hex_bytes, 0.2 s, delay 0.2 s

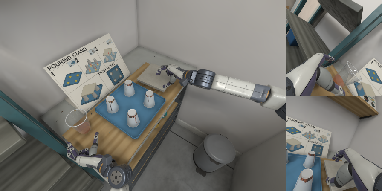R 94 495 528, -53 82 22, -40 -47 79, 60, tips 16 9 125, 24 85 126, 6 85 125, -10 40 66, -21 39 60. L -264 566 228, -41 12 90, 91 0 41, 96, tips 15 10 124, 24 -104 125, 6 -104 125, -10 -40 66, -21 -39 59. Base. Camera 1515, -1 77 64, 100 1 0

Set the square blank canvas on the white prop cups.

6D980F7AD6E08216BF5E880080080080080080080080080080080080080080080080080080080080080000B800800800800800800800800800800800800800800800800800800
